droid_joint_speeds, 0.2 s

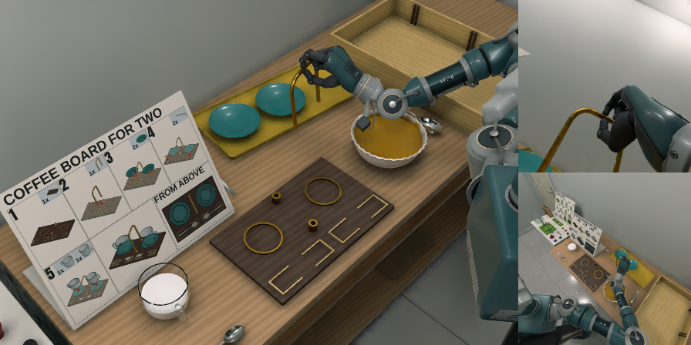R joints 71 115 -98 129 -57 -56 138, 436 -488 198, 89 -35 -31, 29 -10 95, 0, tips 17 35 106, 19 55 108, 7 45 63, -10 43 56, -22 42 51. Torso joints 618. Base. Camera 409 699 1090, 7 -69 -72, -100 -10 -1

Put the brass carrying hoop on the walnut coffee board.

[0.00, -0.26, 0.06, 0.01, -0.20, 0.13, 0.08, 1.00, 0.000, 0.000, 0.000, 0.000, 0.000, 0.000, 0.000, 0.000, 0.000, 0.000, 0.000, 0.000, 0.000, 0.000, 0.000, 0.000, 0.000, 0.000, 0.00]
